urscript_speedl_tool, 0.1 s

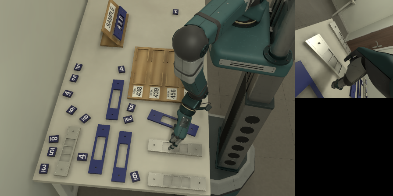R 107 1158 625, -37 93 9, -22 0 -98, 54, tips 15 0 124, 15 94 126, 6 44 74. Base. Camera 1989, 0 81 58, 100 0 0

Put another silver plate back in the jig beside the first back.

speedl(in_tool([0.000, 0.000, 0.000, 0.00, 0.00, 0.00]), a=5)
rq_move(111)
set_thumb([0.000, 0.000, 0.000])
set_index([0.000, 0.000, 0.000])
set_middle([0.000, 0.000, 0.000])
set_base([0.043, 0.001, 0.33])
